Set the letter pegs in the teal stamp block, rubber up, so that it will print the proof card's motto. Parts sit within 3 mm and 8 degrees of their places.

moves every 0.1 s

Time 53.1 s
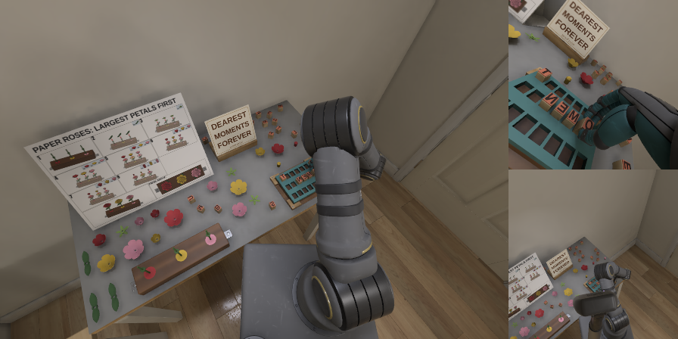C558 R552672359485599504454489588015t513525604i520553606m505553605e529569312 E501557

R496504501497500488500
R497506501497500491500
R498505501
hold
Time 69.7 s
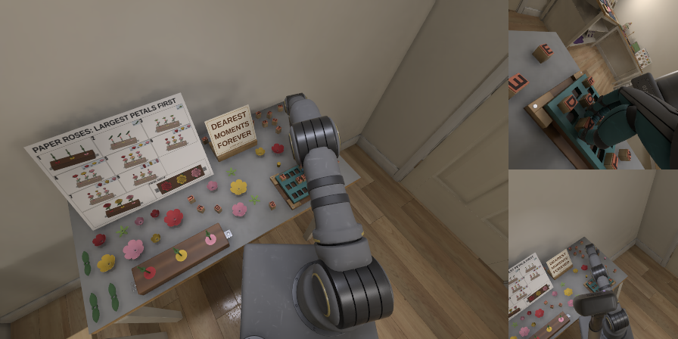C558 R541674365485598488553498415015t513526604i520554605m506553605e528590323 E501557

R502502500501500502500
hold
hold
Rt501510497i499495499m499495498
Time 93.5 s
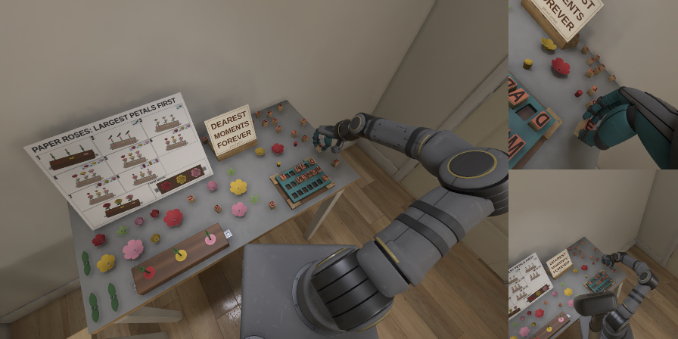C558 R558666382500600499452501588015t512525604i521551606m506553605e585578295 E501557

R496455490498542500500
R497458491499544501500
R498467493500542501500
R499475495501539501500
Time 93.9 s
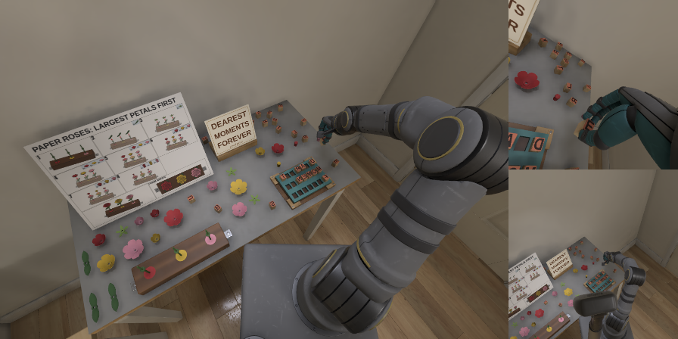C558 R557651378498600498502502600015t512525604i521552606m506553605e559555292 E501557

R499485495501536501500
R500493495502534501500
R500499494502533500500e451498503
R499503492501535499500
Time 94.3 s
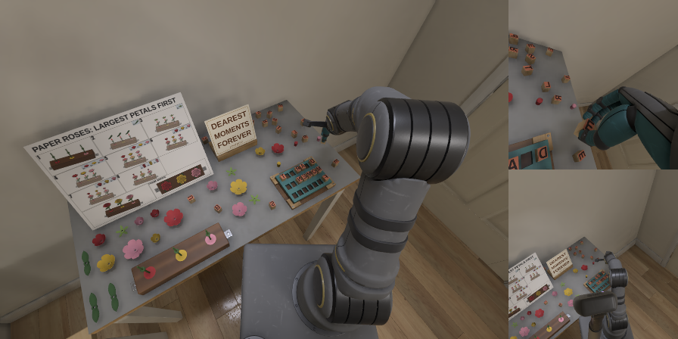C558 R557648376495600502544501590015t512525604i521552606m506553605e539551291 E501557

R497505488501540499500
R496507484501544498500
R495508481501545498500
R494510478501545497500
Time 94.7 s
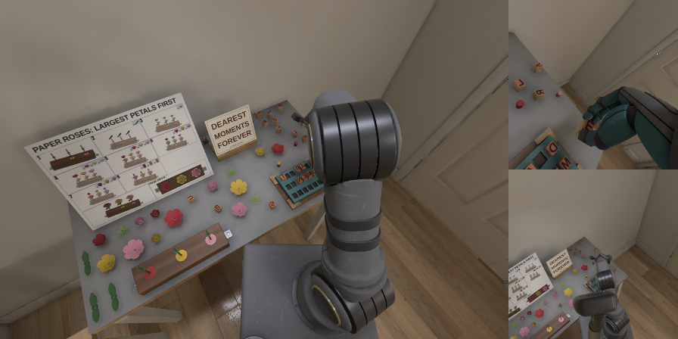C558 R555650371496600506582500557015t512525604i521552606m506553605e525553292 E501557

R493512476501546498500t503514496i498491497
R491514475501546498500
R491515474501546498500
R490516474501545497500
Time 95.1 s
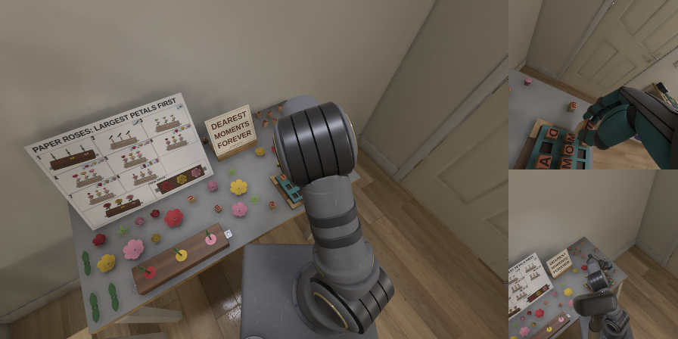C558 R552654363502600509600498503015t513524604i520552606m506552605e516558295 E501557

R489516474501545496500
R489517475500545495500
R490517476499545494500
R491517477498544494500
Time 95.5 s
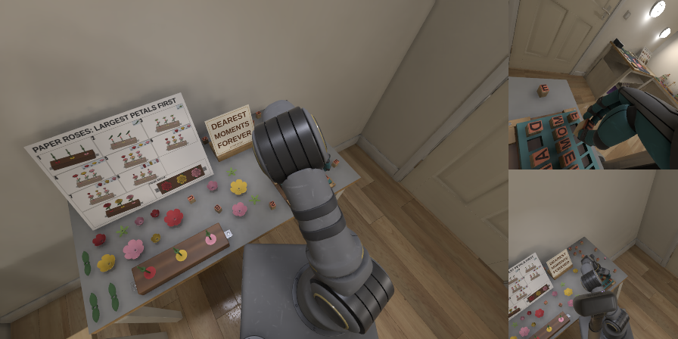C558 R549660354511599507586494450015t513524604i520552606m506552605e510566301 E501557

R492516479497541493500
R493513483497535494500
R495511487497527496500
R497507492497518498500
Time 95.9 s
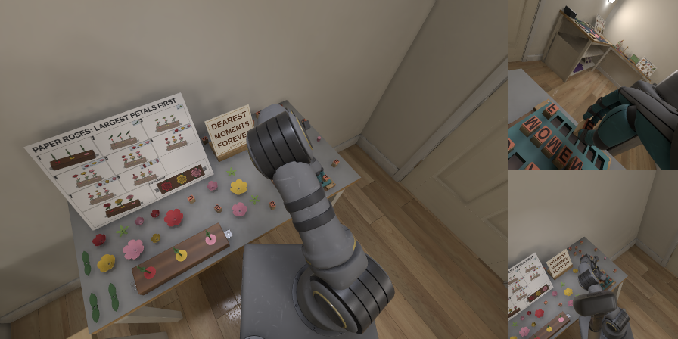C558 R546665347520598498555487417015t513524604i520552606m506552605e509574308 E501557

hold
R500501498
R501500499500500500500
hold
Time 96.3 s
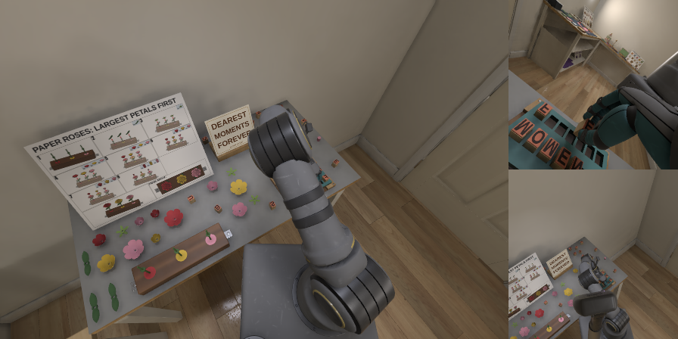C558 R546666345520598494548485413015t513524604i520552606m506552605e509576309 E501557

hold
R501503500500500498500
R501509500501500495500
R501513500501500494500
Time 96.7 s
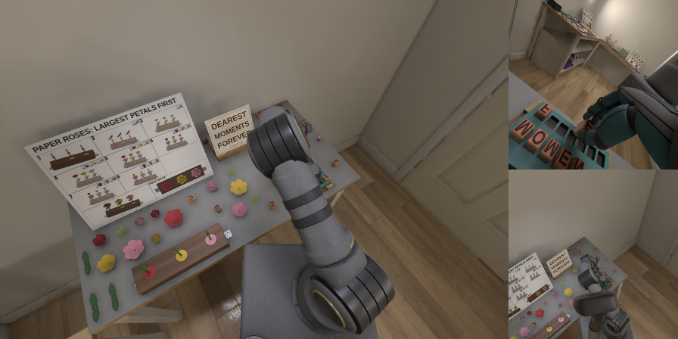C558 R546667345523597495547484413015t513524604i520552606m506552605e508577310 E501557

R500513500t501515496m499495498
R501510500
R501507500
R500504500
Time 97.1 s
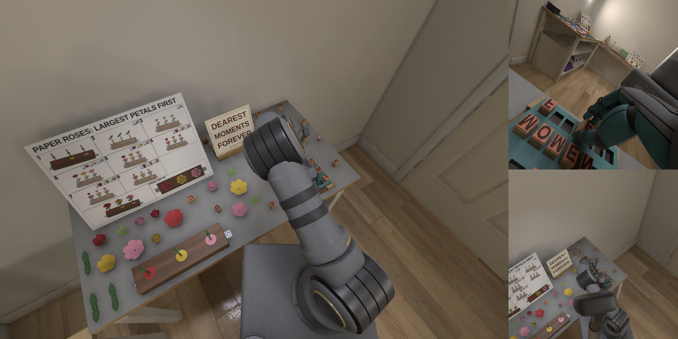C558 R546671345526596495547483413015t513525605i520552606m505553605e507580311 E501557

R498501501
R498500501501500503500
R500500500502500507500
R503501499503500511500
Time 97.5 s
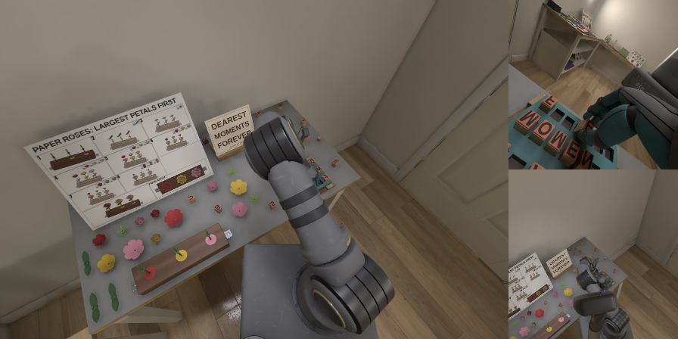C558 R545671346523597496547485413015t513525605i520552606m505553605e508580311 E501557

R505503499504500513500
R505504499504500512500
R505506499503500510500
R503505499502500507500
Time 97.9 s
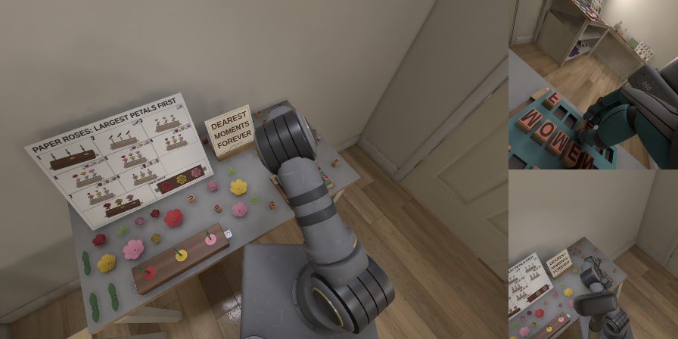C558 R546673345509600501548496413015t513525605i520552606m505553605e512575310 E501557

R502503500
R501501500
hold
hold
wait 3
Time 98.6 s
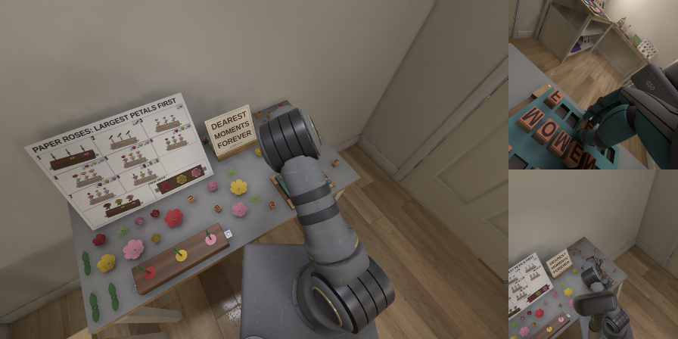C558 R546674345506600502549499413015t513525605i520552606m505553605e513575311 E501557

R502500500
hold
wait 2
R501499500t501510497i499493498m500496499
Rt500503500i500498500m500499500
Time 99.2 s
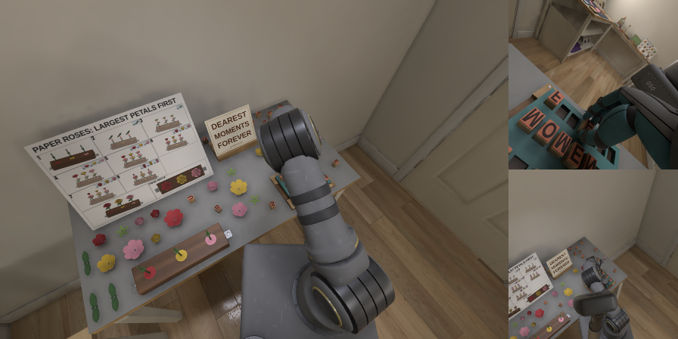C558 R547674345506600502549499413015t513525605i520552606m505553605e513575311 E501557

R501498500t500499500i500501500m500501500
Rt500499500i500501500m500501500
Rt500499500i500502500m500502500
R501497500t500498500i500503500m500503500
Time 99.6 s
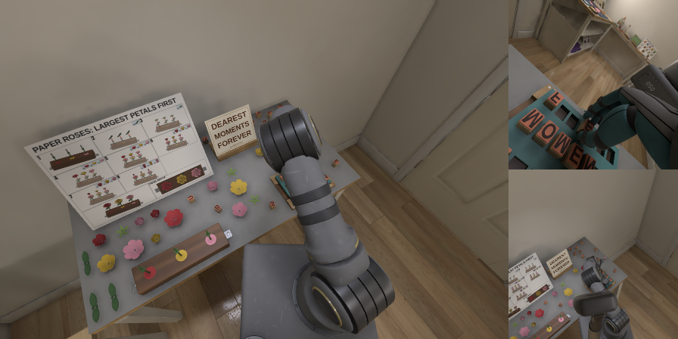C558 R547674345506600502549499413019t512522605i521554606m505554606e513575311 E501557

R501491500t500495499i499507499m500506499
R498484499t500499499i499502499m500501499
R485483493499501500500t500496500i500505499m500504500
R469487486499502500500
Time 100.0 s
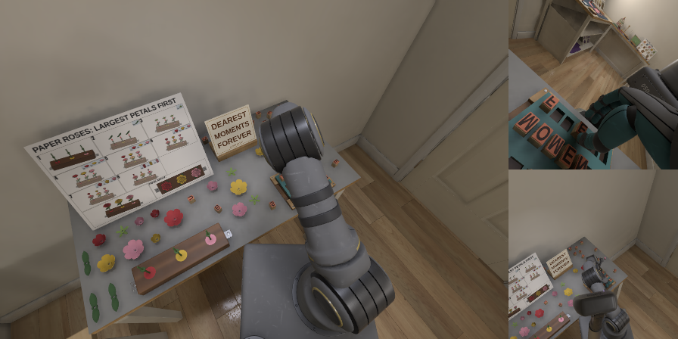C558 R545669345506600502548499412026t512520604i520558605m505558605e513572308 E501557

R453493478499503502500i500503500
R443499474499504503500t501499500
R442505473499504504500
R446510476499504504500
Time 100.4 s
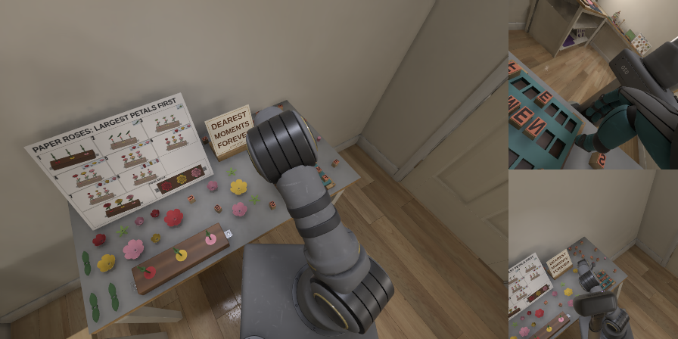C558 R527668336503600500545499411031t513517605i520561605m505561605e508568302 E501557

R458513481
R470514486500502502500
R484510492
hold
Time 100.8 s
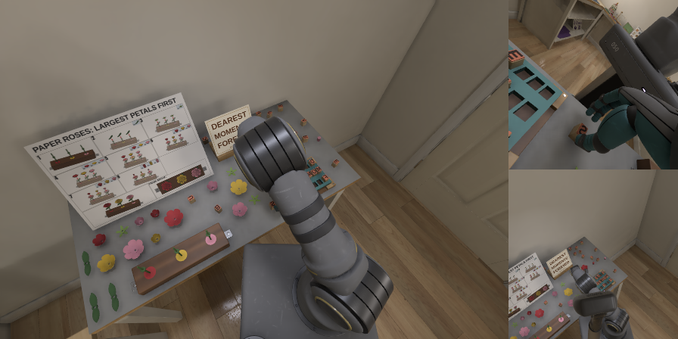C558 R514673331501600500542500409031t513517605i520561605m505561605e504569300 E501557

R499501499
hold
hold
R501506500
R501512500t500503500i500497500m500497500
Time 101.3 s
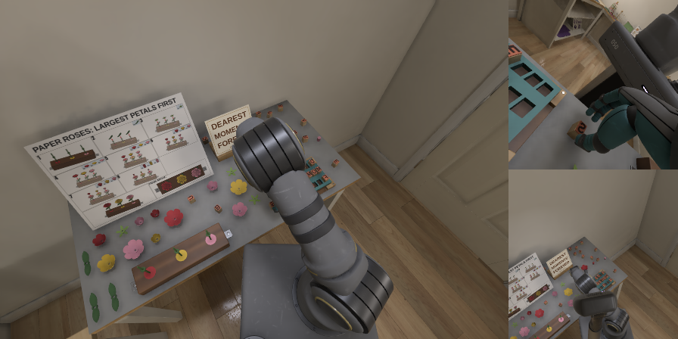C558 R514674330501600500542500409031t513517605i520561605m505561605e504569300 E501557

R501514500t500506500i500495500m500495500
R501511500499499501500i500495500m500495500
R501506500t500505500i500494500m500495500
Rt500504500i500494500m500495500
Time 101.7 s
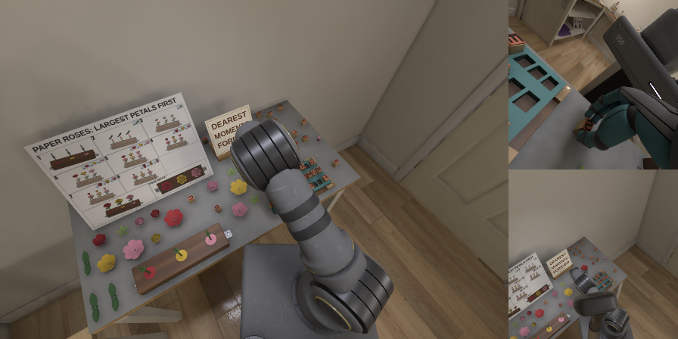C558 R514678330500600499543500410020t513523605i520556606m505555605e503572302 E501557

Rt500504500i500494500m500495500
R501498500t500501500i500499500m500499500
R501491500t500507498i499497499m500498499
R501484500501499500500t501513496i499495498m500496498
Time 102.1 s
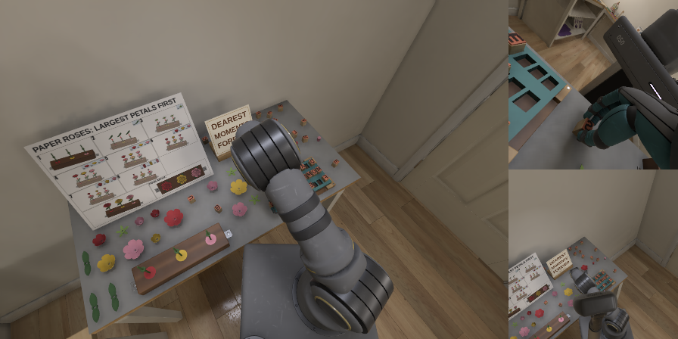C558 R514677330500600500543500410017t513523605i520553606m505553606e503572301 E501557

R501481501501490500500t501515495i499493497m500494497
R501483502501478500500t501513496
R503480508501467499500t501514496i499492498m499492497
R506474513501461499500
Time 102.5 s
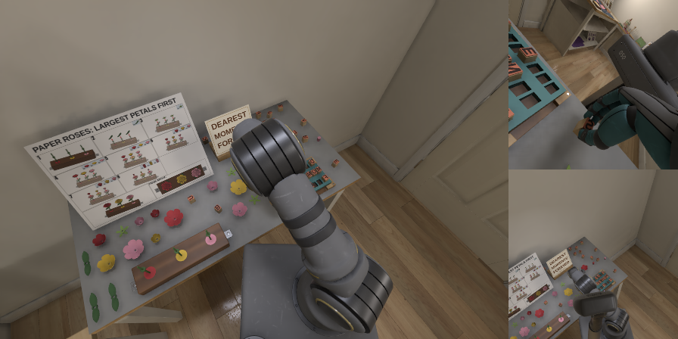C558 R514671331500600501562501421015t513525604i520553605m505553605e503567296 E501557

R510470519502458498500
R512469521502457498500
R514470523503457498500
R516470523503457498500
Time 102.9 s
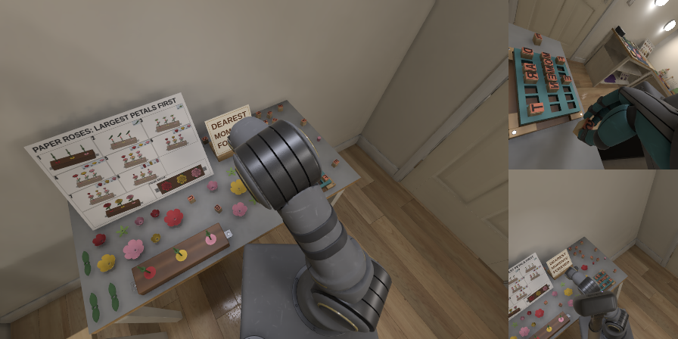C558 R518660338500600504593501463015t513525604i520552606m505553605e506559288 E501557

R517472523504457499500
R517473522504457499500
R516476520503457500500
R515478518503457500500
